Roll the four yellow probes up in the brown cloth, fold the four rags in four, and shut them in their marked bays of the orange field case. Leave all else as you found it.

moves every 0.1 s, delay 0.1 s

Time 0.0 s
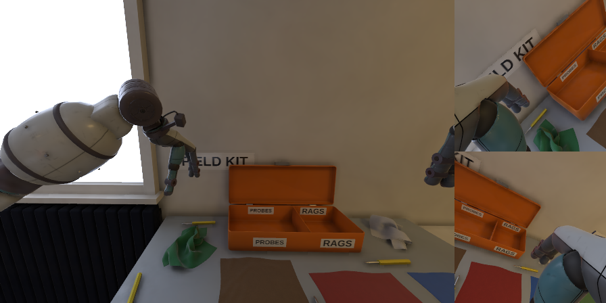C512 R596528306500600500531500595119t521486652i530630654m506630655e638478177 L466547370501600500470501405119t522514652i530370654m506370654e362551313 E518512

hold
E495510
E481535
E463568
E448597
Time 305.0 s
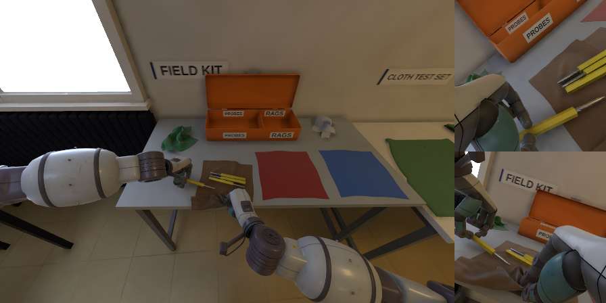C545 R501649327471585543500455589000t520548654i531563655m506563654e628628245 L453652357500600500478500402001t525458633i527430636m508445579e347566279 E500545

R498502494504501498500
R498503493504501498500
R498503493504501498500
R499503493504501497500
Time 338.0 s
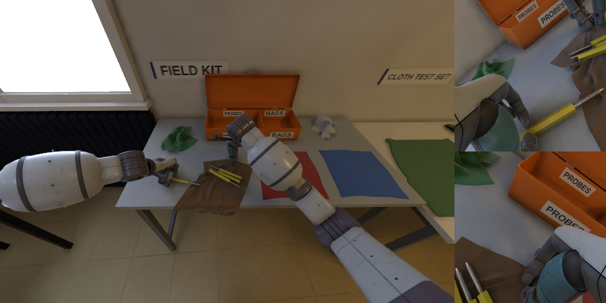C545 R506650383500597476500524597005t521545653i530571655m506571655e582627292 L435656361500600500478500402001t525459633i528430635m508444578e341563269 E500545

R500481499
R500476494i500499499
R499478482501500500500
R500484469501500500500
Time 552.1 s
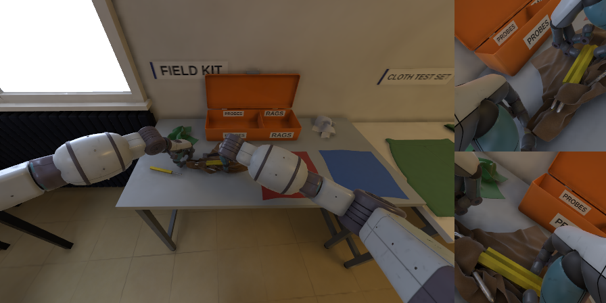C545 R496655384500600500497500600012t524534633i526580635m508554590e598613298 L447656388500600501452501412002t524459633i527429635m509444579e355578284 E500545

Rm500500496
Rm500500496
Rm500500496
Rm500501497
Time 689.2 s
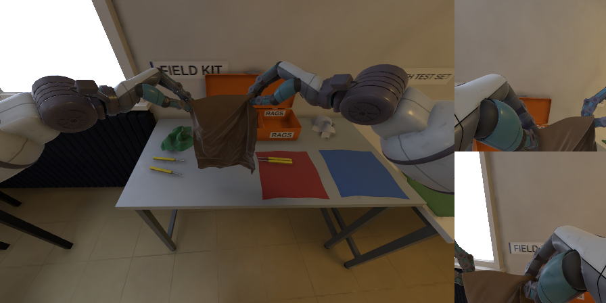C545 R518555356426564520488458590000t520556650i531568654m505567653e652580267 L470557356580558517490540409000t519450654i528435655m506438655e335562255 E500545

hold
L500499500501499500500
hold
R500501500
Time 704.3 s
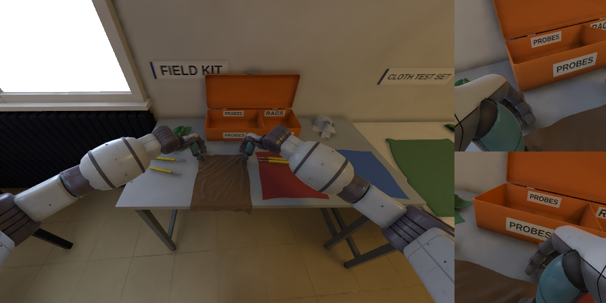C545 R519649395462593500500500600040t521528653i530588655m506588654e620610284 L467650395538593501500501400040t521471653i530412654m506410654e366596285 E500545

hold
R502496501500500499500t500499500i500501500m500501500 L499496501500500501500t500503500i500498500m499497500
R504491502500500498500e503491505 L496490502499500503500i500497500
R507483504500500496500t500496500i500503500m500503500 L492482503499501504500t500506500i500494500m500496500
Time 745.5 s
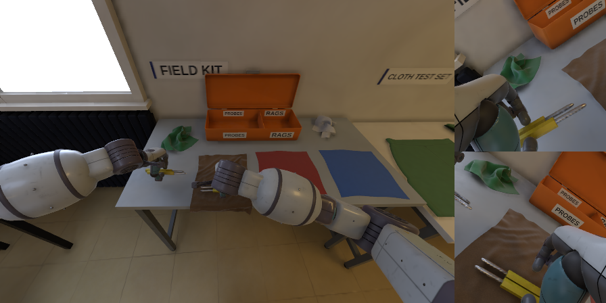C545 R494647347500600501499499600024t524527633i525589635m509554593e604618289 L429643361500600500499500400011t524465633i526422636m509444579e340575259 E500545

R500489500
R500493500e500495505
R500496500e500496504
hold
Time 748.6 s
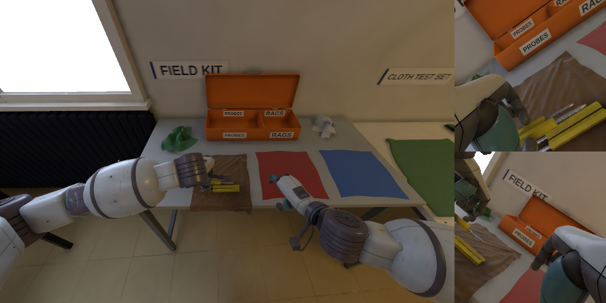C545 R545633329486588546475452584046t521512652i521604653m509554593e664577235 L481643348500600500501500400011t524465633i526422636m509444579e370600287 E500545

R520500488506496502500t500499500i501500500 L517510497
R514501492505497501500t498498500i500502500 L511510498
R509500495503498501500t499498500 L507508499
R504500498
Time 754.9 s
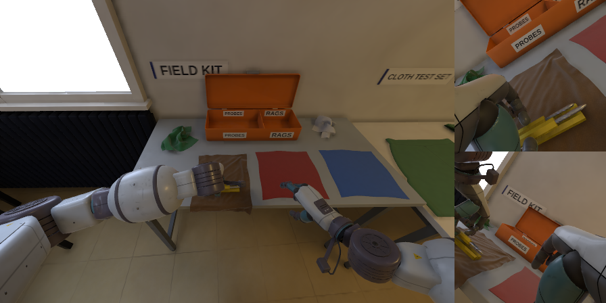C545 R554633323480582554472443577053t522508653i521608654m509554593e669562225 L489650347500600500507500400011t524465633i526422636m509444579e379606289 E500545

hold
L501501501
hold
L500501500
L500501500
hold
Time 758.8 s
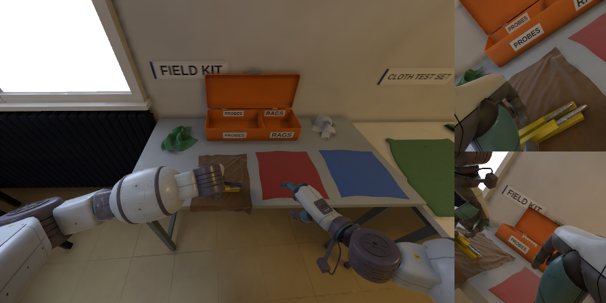C545 R554633323480582554472443577053t522508653i521608654m509554593e669562225 L489652347500600500507500400017t524469634i526419636m509444579e379607289 E500545

Lt500499500i499498500m500500508
Lm500501506
hold
hold
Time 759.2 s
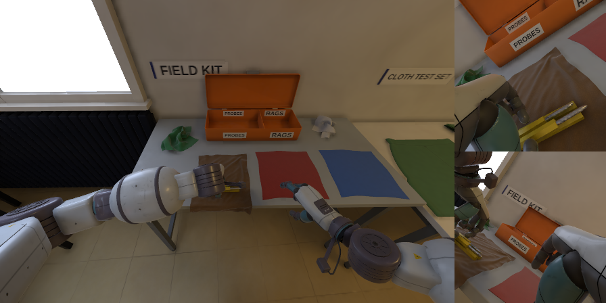C545 R554633323480582554472443577053t522508653i521608654m509554593e669562225 L489652347500600500507500400016t524467634i525417636m509445589e379607289 E500545

Lt500501500i500499500
Lt500502500i500498500m500500501
hold
Lm500500502
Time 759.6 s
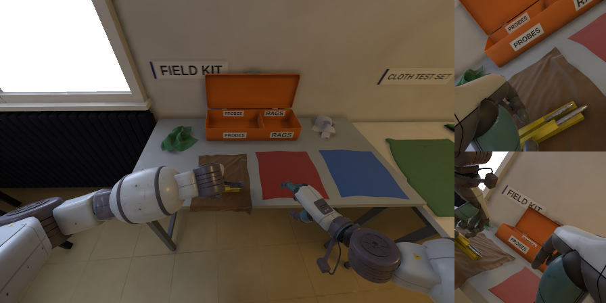C545 R554633323480582554472443577053t522508653i521608654m509554593e669562225 L489652347500600500507500400018t524469634i525415636m509446591e379607289 E500545

hold
hold
Lt500501500i500499500
Lt500503500i499498500
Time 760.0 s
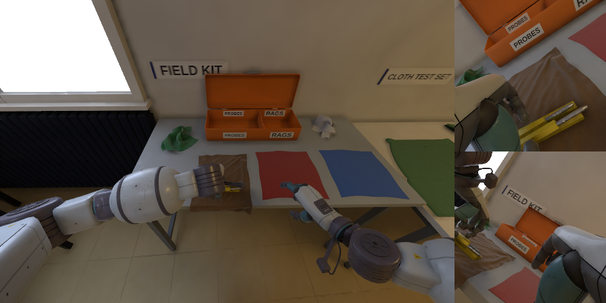C545 R554633323480582554472443577053t522508653i521608654m509554593e669562225 L489652347500600500507500400019t524469634i525414636m509446593e379607289 E500545

hold
hold
hold
Lt500502499i500497499
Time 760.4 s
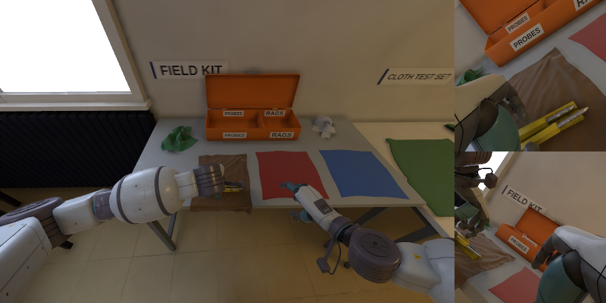C545 R554633323480582554472443577053t522508653i521608654m509554593e669562225 L489652347500600500507500400022t524472634i525412636m509446593e379607289 E500545

hold
Lt500502500
hold
hold
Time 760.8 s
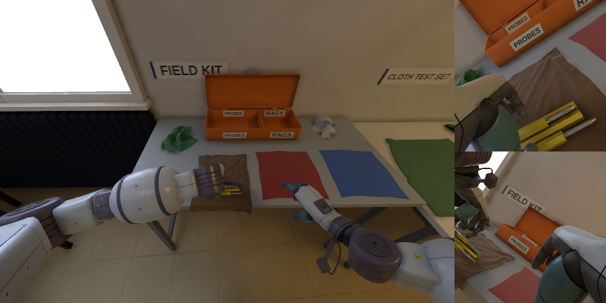C545 R554633323480582554472443577053t522508653i521608654m509554593e669562225 L489652347500600500507500400026t524474633i525410635m509446593e379607289 E500545

L500498500
L500496500
L499492500
L499489500
L500485501
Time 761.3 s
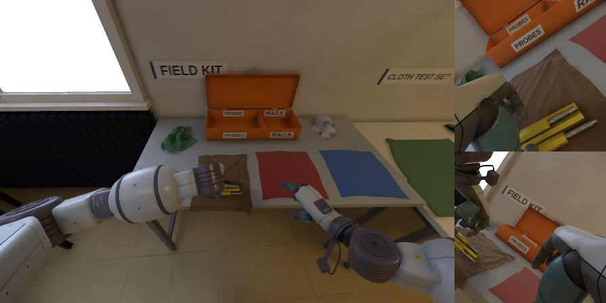C545 R554633323480582554472443577053t522508653i521608654m509554593e669562225 L489649347500600500507500400026t524474633i525409635m509446593e379607289 E500545

L500484501
L500485500
L500488500
L500491500
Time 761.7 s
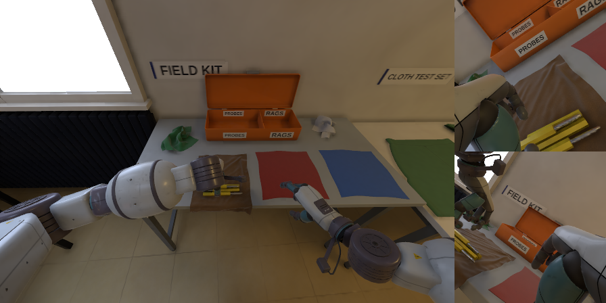C545 R554633323480582554472443577053t522508653i521608654m509554593e669562225 L489643347500600500507500400026t524474633i525409635m509446593e379605291 E500545

L500494500
L500497500
hold
hold
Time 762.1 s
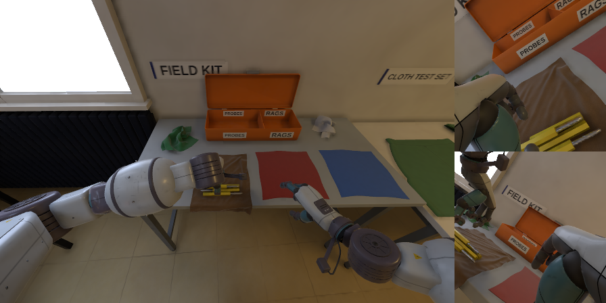C545 R554633323480582554472443577053t522508653i521608654m509554593e669562225 L489641347500600500507500400026t524474633i525409635m509446593e380604292 E500545

hold
Lt500500501i500499503m500500501
Lt501506510i499491512m499498514
Lt501520518i501476518m498485538
Lt501531517i503470514m497451555
Lt500532507i505477506m498436544
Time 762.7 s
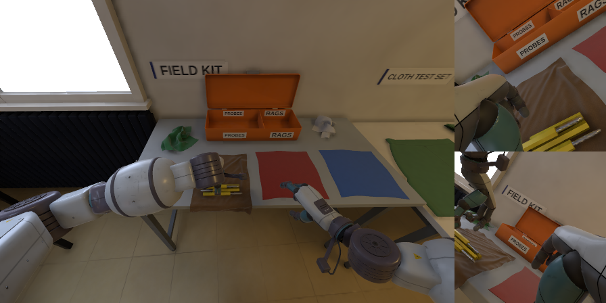C545 R554633323480582554472443577053t522508653i521608654m509554593e669562225 L489641347500600500507500400054t525488649i525390652m507438623e380604292 E500545

Lt497519500i504489501m500449519
Li503495499m500473502
Li501497499m500486499
hold
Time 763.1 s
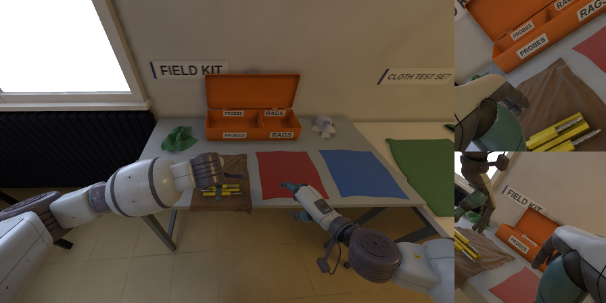C545 R554633323480582554472443577053t522508653i521608654m509554593e669562225 L489641347500600500507500400118t522513652i530374655m506376655e380604292 E500545

Ri500501500
Rt500497500i501505500m500500508
Rt500490501i504512501m498510533 Lm500499500
Rt500483500i507516500m497542555
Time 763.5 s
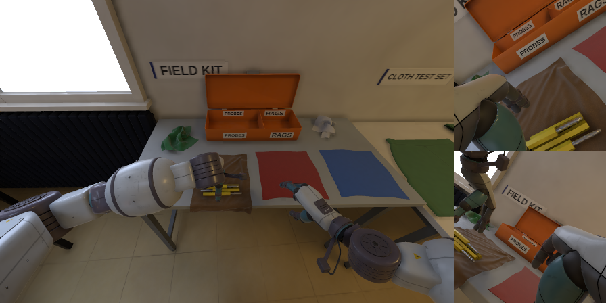C545 R554633323480582554472443577056t522506653i522611655m509554599e669562225 L489641347500600500507500400119t522513652i530372654m506370654e380604292 E500545

Rt500483498i507515499m497570548
Rm499562524
Ri502504499m501531504
Rm501512500
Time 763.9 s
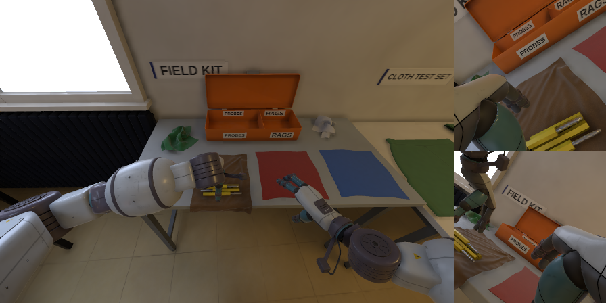C545 R554633323480582554472443577118t521487652i530629654m505624655e669562225 L489641347500600500507500400119t522513652i530372654m506370654e380604292 E500545

Rt500499500
Rm500503500
hold
Rt500502501i500499501m500498500 Lt500499500i501500500m500502500
R498501499501500500500t500501500m500499499 L498499498501501500500t499500500i500499500m500501500
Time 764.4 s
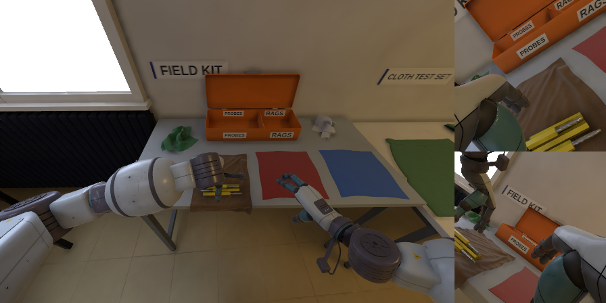C545 R554633323480582554472443577119t521486652i530629654m506630655e669562225 L489641347500600500507500400119t522513652i530372654m506370654e380604292 E500545

R494502499i500498501m500499500 L496497496503502500500t500499500i500499500m500501500
R489503498503499501500t500503501 L493495493506503500500e485494492
R485504497504499502500t500504501i500499500m500498500 L491494490509505499500t500498501i500502500m500502500e480493487
R482506496505499502500i500498500m499500500 L487493488512507499500e473492480
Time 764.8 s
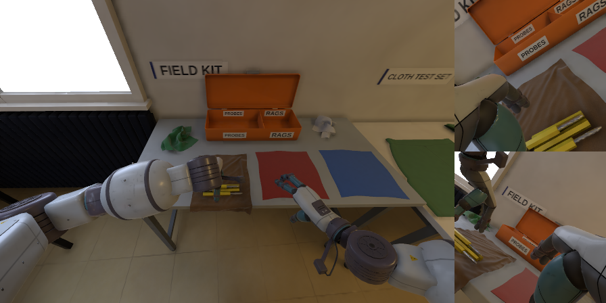C545 R552633323480581555472441576119t521488652i530627654m506629655e669565225 L488640346500600504505504400119t522512652i530372654m506371654e377603290 E500545

R479506495506499502500t500504501i500498501m500499500 L485493485514508499500t500497501e470493475
R477506495506498503500t500502500i500499500m500499500 L484491484515508499500t500496501i500495499e469491471
R476508495506498503500t500504500i500495500m500495500 L485492484515508499500t500493501i500497499m500502500e469490469
R477507496506498503500t500504500m500495500 L485493484515508498500t500498500i500498499m500503500e469489467
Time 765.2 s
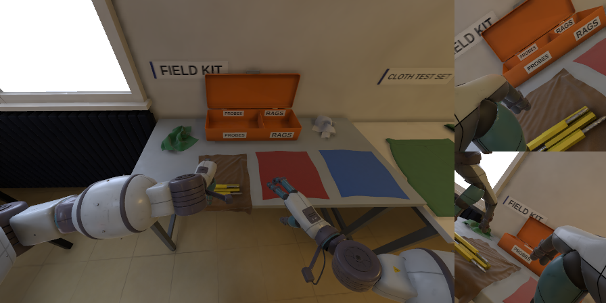C545 R544635321476576561472435571113t522493654i530625655m506627654e666576226 L482637341502597523495523403114t522509653i530377656m506373654e365600281 E500545

R477509495506499502500t500504500i500496500m500494500 L485497483514508498500t500499500i500503500m500505500
R477507495506499502500t500504500i500496500m500495500 L485499482514508497500t500499500i500504500m500505500
R476507495506498503500t500504500i500496500m500495500 L487502482515508496500t500497500i500501500m500501500
R477509496506498503500t500504500i500496500m500495500 L488506480515508496500t499500500m500501500
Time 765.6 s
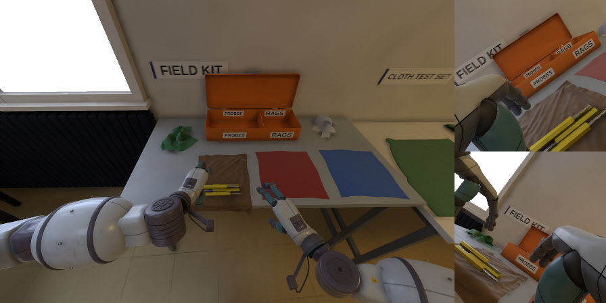C545 R534638320472569567473428564101t522498653i530619655m506620654e661589227 L476634335508590542485543411107t522506653i530378655m506378654e353596267 E500545

R478511497507499503500t500504500i500496500m500495500 L488509479515508496500t500498499i500502499m500504500
R480514498506499503500t500504500i500496500m500495500e484528500 L488511479515508495500t500496500i500504500m500505500
R481517498506499502500t500501500i500499500m500499500e484526501 L489513479515507495500i500504500m500505500
R484518500505499502500t500505500i500497500m500498500 L490515480515507495500t500495500i500505500m500505500
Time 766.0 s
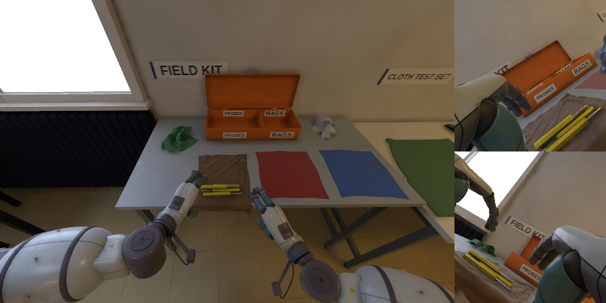C545 R525642318468562572475422557090t522503653i530613655m506614654e655601226 L472636327518579559478561424101t522502653i530381655m506381654e344592250 E500545

R485521500505499502500t499501500i500499500m500498500 L491519483515507495500t500495500m500505500
R487522502505499502500t500502500i500498500 L495528487514507494500t500496500i500504500m500505500e498505483
R488522502504499502500t500499500i501500500 L498536491513506494500t500499500i500501500m500501500e505514492
R490520502504499502500 L501537496512504495500t500495500i500503500m500502500
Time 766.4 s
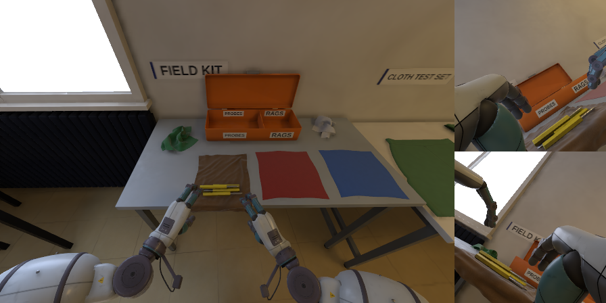C545 R518650319466555576477417550085t521506654i530611655m506612654e648611226 L469643321529564571476577441089t522497653i530386655m506388654e340592239 E500545

R491517501503500502500 L503534499509502496500t500499500m500501500
R493513500502500501500 L504526500506501497500t500498500m500502500
R495509500501500501500i499500500 L503518500504501498500t500501500m500500501
L501509500m500499500
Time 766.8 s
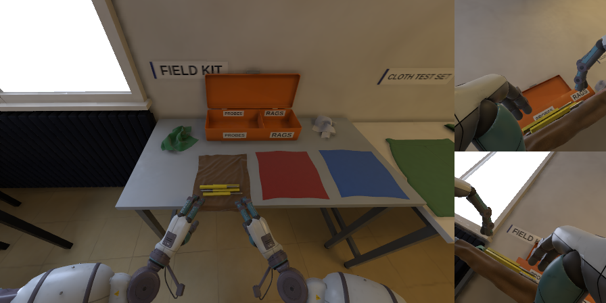C545 R514656319464551578479414546086t522505654i530611655m506612654e643617226 L470656319536552578478585453085t522494653i530389655m506389654e345600238 E500545

Lm500499500
R500500501 L500500500500500500500
hold
hold
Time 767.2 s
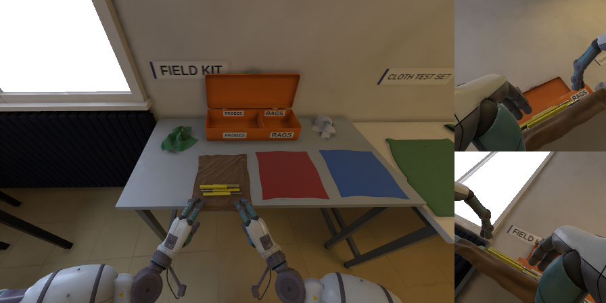C545 R514658320463550578479414546086t522505654i530611655m506612654e642618226 L471658319537550578479587455085t522495653i530389655m506389655e346602238 E500545

hold
R500500501 L500500502
R501500503 L500500504
R501500505501500500500 L500500505
R500500505 L500500505
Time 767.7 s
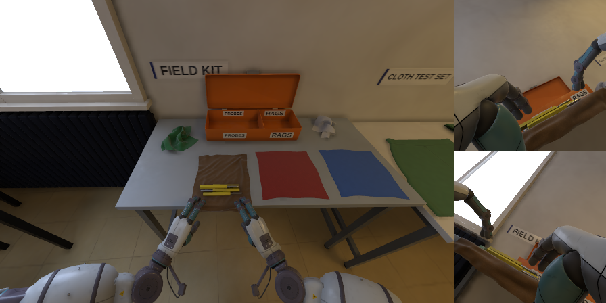C545 R514658321464550578479414546086t522505654i530611655m506612654e642618226 L471658320537550578479587455085t522495653i530389655m506389655e346602239 E500545

R499500504 L500501504
R500500504t500499500 L499501504t500501500
R500500504 L499500504
R500500505 L500500505
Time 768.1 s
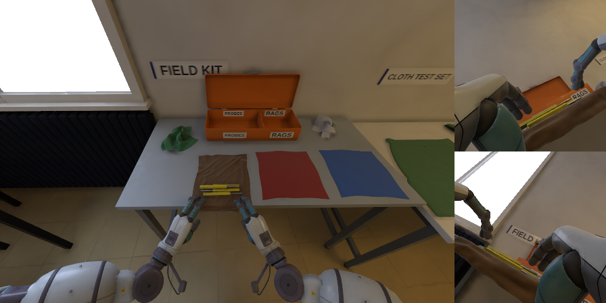C545 R514658322463550579479413545086t521505654i530611655m506612654e642618227 L470659322537550578479587455086t522495653i530389655m506389655e346602239 E500545

R500500505 L500500505
R500500505i500501500 L500501504t500501500i500499500
R500500504 L500500504
R500500504 L500501504
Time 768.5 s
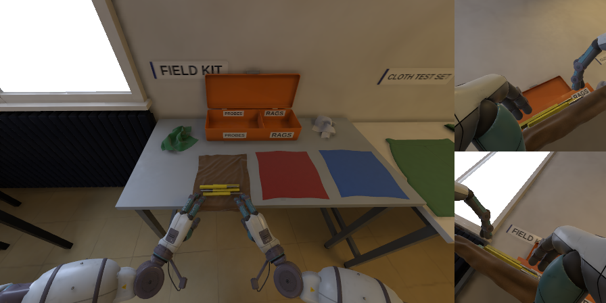C545 R514658324463550579479413545087t521505654i530612655m506612654e641619228 L471659324537550578479587455087t522496653i530388655m506389655e347602240 E500545

R501500505 L500500505
R500500505 L500501504
R500500505 L500500504
R500500504t500499500m500501500 L500500504m500499500
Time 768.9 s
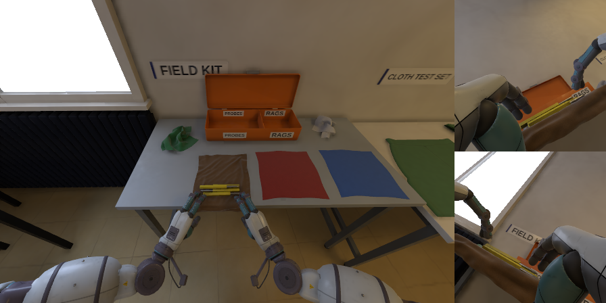C545 R514658326463550579479413545087t521505654i530612655m506612654e641619228 L470659326537550578479587455087t522496653i530388655m506389655e347603241 E500545

R500500504 L500500505
R500500504 L500500505
R500500505 L500500505
R500500505 L500500504
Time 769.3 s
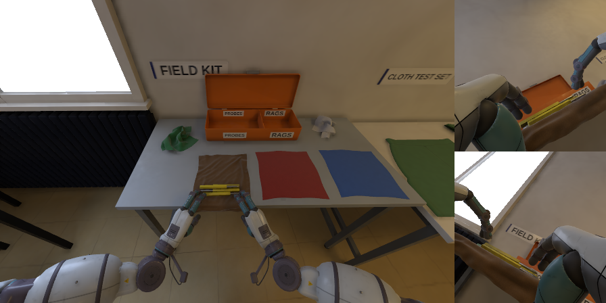C545 R514658328463550579479413545088t521504654i530612655m506612654e641619229 L470659328537550578479587454088t522496653i530388655m506388655e347603241 E500545

R500500504t500502500i500499500m500499500e501498506 L500500504
R501500504t500499500i501500500e501498505 L500500505t500499500i500501500m500501500
R501499503t500503500i500496500m500495500 L500499504t500496500i500505500m500505500
R501498501t500505500i500494500m500495500 L499497502
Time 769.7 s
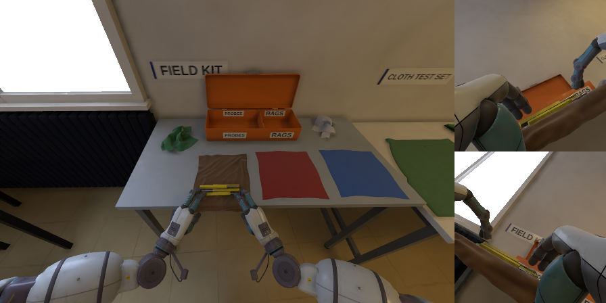C545 R514658330463550579479413545087t521504654i530612655m506612654e641619231 L470659330537550578479587455087t522495653i530389655m506388655e348603242 E500545

R501496498t500509500i500496500m500495500 L498496499t500496500i500505500m500505500e498495502
R501496497t500504500i500495500m500495500 L498497497t500495500i500505500m500505500
R501497496t500503500i500496500m500495500 L499498496t500493500i500505500m500505500
R501498496t500504500i500495500m500495500 L499499495t500496500i500505500m500505500
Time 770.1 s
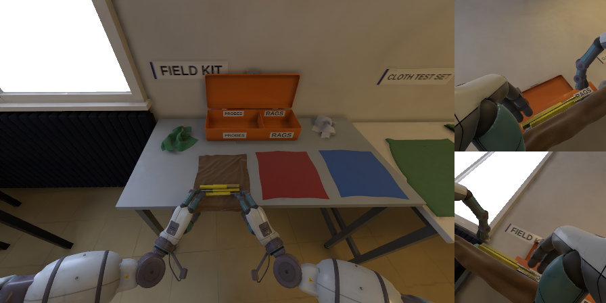C545 R514657329464550579479413545073t522511654i530605655m506605654e641618231 L470658329537550578479587455074t522490653i529396655m506395655e347602243 E500545

R501498496t500507500i500495500m500495500 L499498496t500496500i500505500m500505500
R501499496t500509500i500494500m500495500 L499498496t500496500i500505500m500505500
R501499496t500508500i500495500m500495500 L500499496t500492500i500505500m500505500
R501499496t500503500i500495500m500495500 L499499496t500496500i500505500m500505500
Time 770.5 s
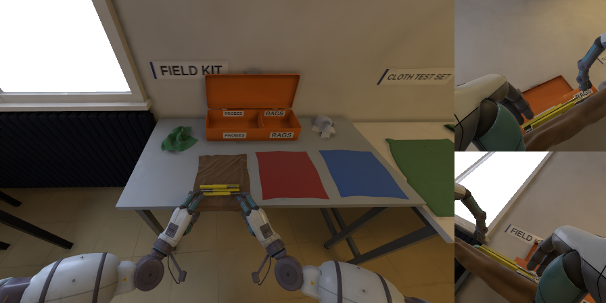C545 R515656327463550579479413545056t522520654i530597655m506598654e642618230 L470657327537550578479587455059t522483653i529403655m506402655e346601241 E500545

R501499496t500503500i500495500m500495500 L499499496t500494500i500505500m500505500
R501498496t500504500i500494500m500494500 L499498496i500506500m500506500
R501497496t500507500i500494500m500495500 L499497496t499493500i501505500m500505500
R501497497t500505500i500494500m500494500 L499497497t499491500i501506500m500506500
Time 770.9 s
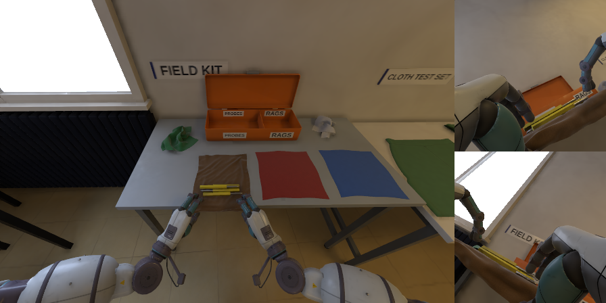C545 R515655326464550579479413545045t522525654i530590655m506591654e643617229 L469656326536550578479587454046t522476654i530410655m506409655e345600240 E500545

R501497497t500506500i500494500m500495500 L499497497t500489500i500505500m500505500
R501497498t500505500i500494500m500494500 L500497497t500490500i500506500m500506500
R501496498t500508500i500494500m500493500 L499496497t500494500i500507500m500507500
R501497498t499505500i500494500 L499496498t500496500
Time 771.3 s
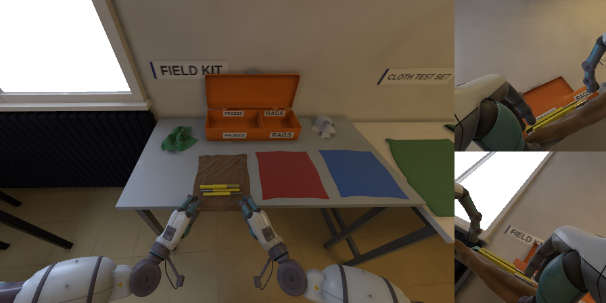C545 R516654325464550579479413545032t522531654i530584655m506584655e644616228 L469655325537550578479587455029t521465654i530416655m506416655e345600240 E500545

R500498498t499505500i500494500m500495500 Lt500496500i500505500m500505500
R500499499t500501500i500498500m500499500 Lt500497499i500502499m500501499
Rt501507498i500496499m500498499 Lt501491498i500506499m500503499
Rt500502500i500499500m500499500 L500500499t500499500i500502500m500502500
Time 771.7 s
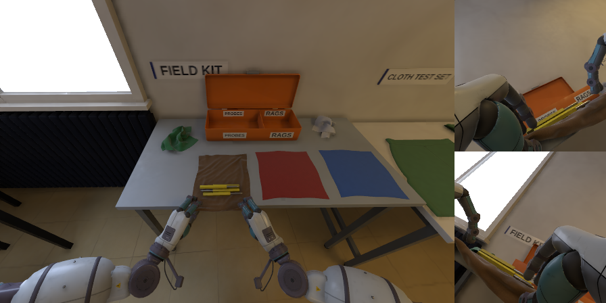C545 R516653324464550579479413545021t521536654i530578655m506579654e644616228 L469654324537550578479587455019t522461653i530422654m506421654e344599240 E500545

Rt500503499i500497499 Lt500495499i500503500m500502500
Rt500509498i500494498m500497499 Lt499503501i500499501m500500501
Rt501517495i500489497m500494498 Lt500499500i500501500m500501500
Rt500497501i500503501m500501500 Lt500503501i500499500
